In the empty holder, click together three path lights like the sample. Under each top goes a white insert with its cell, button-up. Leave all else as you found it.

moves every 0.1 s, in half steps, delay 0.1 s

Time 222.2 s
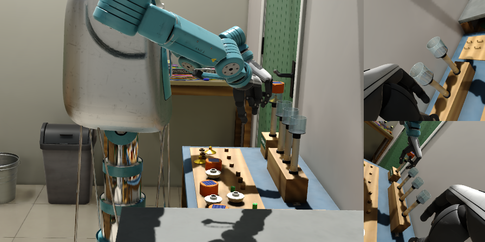C516 R547591591515597521558474577021t515522624i515572626m506543574e472522527 L564605681500600499410501544011t515473623i516437624m506457573e514580756

L457558577500488500500t500502501
L455558577500488502500i499496501
L455558579500486502500e427478565
L457558579500486500500e429470561
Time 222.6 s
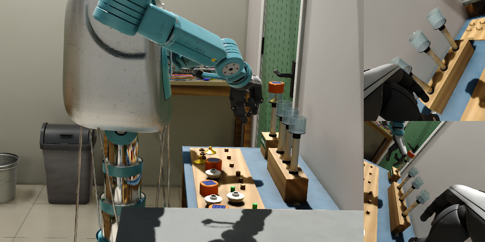C516 R547591591516597521558474577021t515522624i515572626m506543574e472522527 L555617698500600499407500536015t515474624i515433625m506457574e498580771

L457558577502488500500
L457558577502488500500
L457558579500488500500
L457558579500488500500
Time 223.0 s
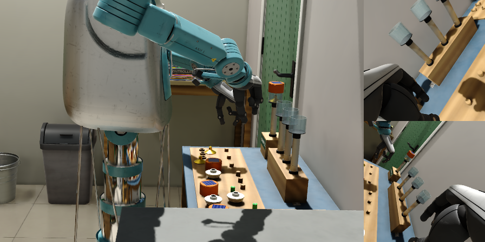C516 R547591591516597521558474577021t515522624i515572626m506543574e472522527 L546630715500600500404500527015t515475625i515432625m506457574e483573783

L457558577500486500500
L461556570500488500500
L471552554502490500500
L482548536502492500500
